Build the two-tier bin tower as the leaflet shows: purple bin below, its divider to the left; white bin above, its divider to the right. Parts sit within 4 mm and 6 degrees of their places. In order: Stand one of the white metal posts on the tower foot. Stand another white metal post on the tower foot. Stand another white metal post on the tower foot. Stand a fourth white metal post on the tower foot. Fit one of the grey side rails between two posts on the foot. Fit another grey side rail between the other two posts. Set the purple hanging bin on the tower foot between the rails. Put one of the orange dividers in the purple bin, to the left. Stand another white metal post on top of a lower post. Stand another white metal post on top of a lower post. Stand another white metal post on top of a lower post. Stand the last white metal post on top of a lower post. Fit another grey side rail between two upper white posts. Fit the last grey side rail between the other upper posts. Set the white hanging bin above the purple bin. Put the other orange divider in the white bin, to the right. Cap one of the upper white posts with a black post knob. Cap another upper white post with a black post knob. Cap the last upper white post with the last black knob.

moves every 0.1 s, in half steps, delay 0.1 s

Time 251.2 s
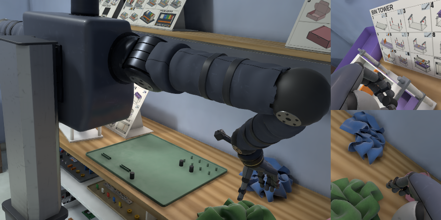C518 R579627453500600500578500563096t515488623i521606624m504606625r487607622l472604602e560532372 L419600606499600506520506402009t515465624i524441625m505441625r490457556l478458551e350533554

L419474565500480500500
L419474565t500484494m500509496
L419472565t500483494e476490470
L419472565e478498472
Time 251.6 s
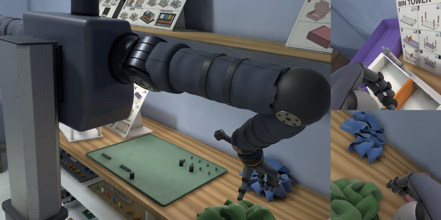C518 R578627453500600500578500563096t515488623i521606624m504606625r487607622l472604602e560532372 L402595621498600505529506404009t515465624i524441624m505441625r490457556l478458551e345529548

L419474565e488494480
L417474565e492494488
L419476563
L419474565
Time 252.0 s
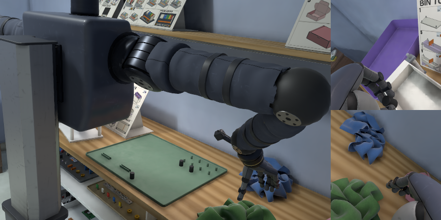C518 R578627453500600500578500563096t515488623i521606624m504606625r487607622l472604602e560532372 L384589635499600505529505404009t514465624i524441624m505441625r490457556l478458551e343529545

L421488563
L429518557
L442546545
L468558526
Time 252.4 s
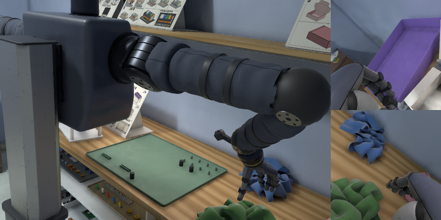C518 R578627453500600500578500563096t515488623i521606624m504606625r487607622l472604602e560532372 L368592647499600505528505404009t514465624i524441624m505441625r490457556l478458551e345530547

L490552510
L500530500
hold
L500500498
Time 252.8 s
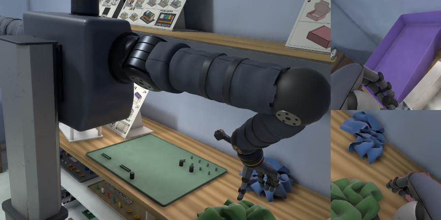C518 R579627453500600500578500563096t515488623i521606624m504606625r487607622l472604602e560532372 L367599648499600506528506404009t514465624i524442624m505441625r490457556l478458551e346530549

hold
hold
L502502500498500498500t502483494i498509497
L502504500496500496500
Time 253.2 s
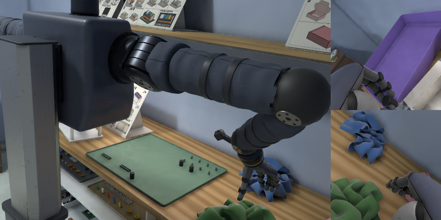C518 R578627453500600500578500563096t515488623i521606624m504606625r487607622l472604602e560532372 L367599648499600505529505404009t515465624i524442624m505441625r490457556l478458551e346530549

L502504500496500496500
L502506500498500496500
L502508500
L500512500
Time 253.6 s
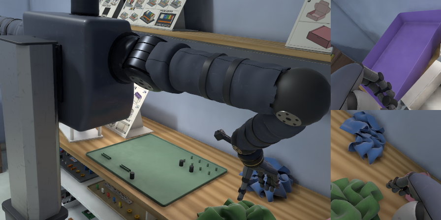C518 R578627453500600500578500563096t515488623i521606624m504606625r487607622l472604602e560532372 L367600648502600503529503404008t515465624i524442624m505441625r490457556l478458551e347531550

L500512500t501484495i498508497
L500512500
L500512500
L500512500
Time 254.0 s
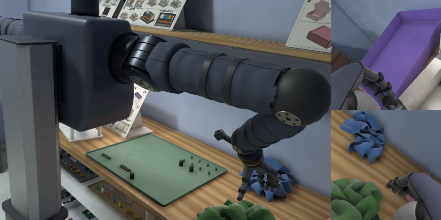C518 R578627453500600500578500563096t515488623i521606624m504606625r487607622l472604602e560532372 L367603648502600503529503404009t515465624i524442624m505441625r490457556l478458551e347531551

L500510498
L500510498t501486495i498507497m501508496
L500510500
L502512500
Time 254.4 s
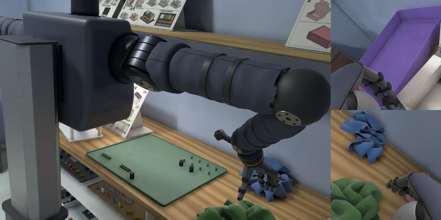C518 R578627453500600500578500563096t515488623i521606624m504606625r487607622l472604602e560532372 L367606648502600503529503404009t515465624i524442624m506441625r490457556l478458551e348531551

L502508500i498507498
Lt501484495
L500502500498500500500t502484494
Li498508497
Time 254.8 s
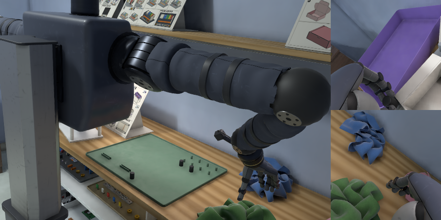C518 R579627453500600500578500563096t515488623i521606624m504606625r487607622l472604602e560532372 L367606648502600503529502404010t515465624i524441625m507441625r490457556l478458551e348532551

hold
Lt501485495
Lt501493498i499504499m500504499
Lt501500500i500499500m500499500
Lt500501500i500498500m500498500
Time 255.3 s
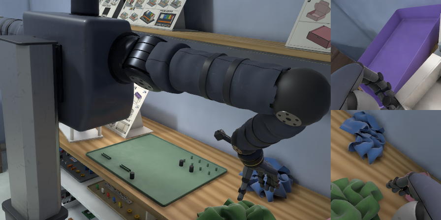C518 R578627453500600500578500563096t515488623i521606624m504606625r487607622l472604602e560532372 L367606648502600503529502404010t515466624i524441625m507441625r490457556l478458551e348532551

Lt500502500i500497500m500497500
Lt500504500i500496500m500496500
Lt500508500i500492500m500492500r500502502l500501502
Lr500501504l500501503
